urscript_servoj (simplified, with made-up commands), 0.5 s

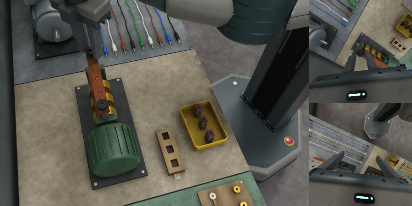R joints 125 64 -80 138 -48 104 -99, 323 -301 399, 0 0 -100, 0 100 0, 128. L joints 97 -7 -98 58 -80 86 -90, 669 -135 192, 0 0 -100, -44 90 0, 35. Torso joints 729. Camera 809 380 763, -29 -45 -85, -85 52 2
right: servoj([2.1891, 1.1199, -1.4005, 2.4076, -0.8314, 1.8218, -1.7301])
right: rq_move(0)
left: servoj([1.6919, -0.1224, -1.7123, 1.0108, -1.3889, 1.5023, -1.5724])
left: rq_move(186)
set_torso([0.729])

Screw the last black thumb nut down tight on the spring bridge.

left: servoj([1.7160, -0.1234, -1.7607, 1.0127, -1.3402, 1.4698, -0.3585])
